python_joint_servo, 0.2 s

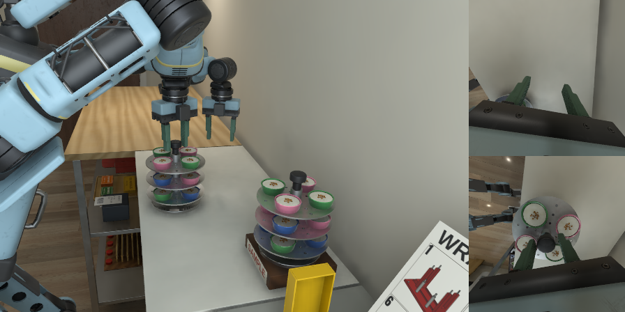R joints 150 11 -120 106 123 -63 151, 416 -16 174, 1 1 -100, 96 28 1, 44. L joints 121 16 -100 66 101 -86 105, 600 98 140, 0 -1 -100, 82 -57 0, 63. Torso joints 441. Camera 139 -879 507, 43 82 -37, 89 -45 5
right.servo_j([2.616, 0.184, -2.089, 1.843, 2.146, -1.096, 2.633])
right.gripper.move(0.044)
left.servo_j([2.118, 0.274, -1.745, 1.159, 1.760, -1.504, 1.829])
left.gripper.move(0.063)
torso.move(0.441)

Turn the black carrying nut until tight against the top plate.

right.servo_j([2.596, 0.197, -2.066, 1.846, 2.123, -1.116, 2.526])
left.servo_j([2.118, 0.273, -1.745, 1.157, 1.760, -1.505, 1.829])
